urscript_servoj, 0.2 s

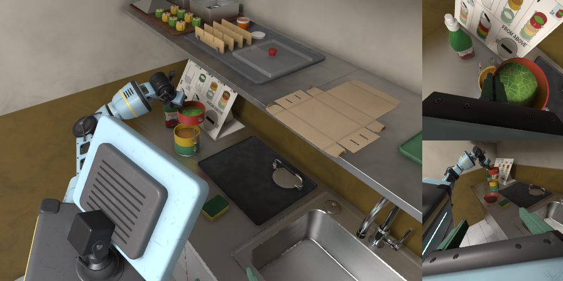R joints 83 35 -21 130 -74 72 -5, 360 -64 319, 2 95 -32, 100 -1 3, 110. L joints 87 101 -42 86 -107 83 37, 376 767 235, 36 45 -82, 79 -62 1, 3. Torso joints 430. Base. Camera 249 -407 1037, 17 74 -65, 98 -22 0
servoj([1.4505, 0.6195, -0.3655, 2.2645, -1.2845, 1.2554, -0.0811]) # right
rq_move(0) # right
servoj([1.5158, 1.7626, -0.7390, 1.4966, -1.8753, 1.4483, 0.6441]) # left
rq_move(247) # left
set_torso([0.430])
set_base([0.000, 0.000, 0.0000])

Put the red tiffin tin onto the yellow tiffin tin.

servoj([1.4496, 0.6201, -0.3645, 2.2640, -1.2834, 1.2558, -0.0822]) # right
servoj([1.5135, 1.8114, -0.7936, 1.4510, -1.8197, 1.3701, 0.5722]) # left
rq_move(255) # left
